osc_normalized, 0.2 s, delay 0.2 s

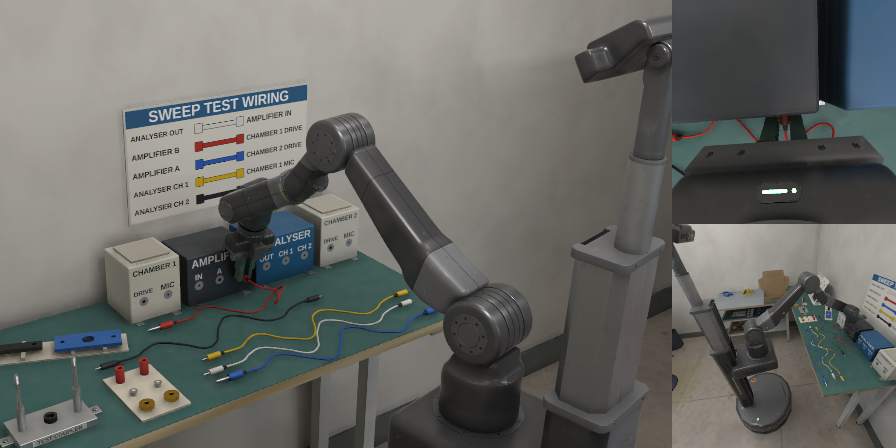R 776 -65 56, 27 -4 -96, -16 -99 0, 13. Base. Camera -657 1202 989, 62 -68 -39, -73 -68 4

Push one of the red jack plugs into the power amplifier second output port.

[-0.009, 0.003, 0.024, 0.000, 0.000, 0.008, 0.47, 0.000, 0.000, 0.000]
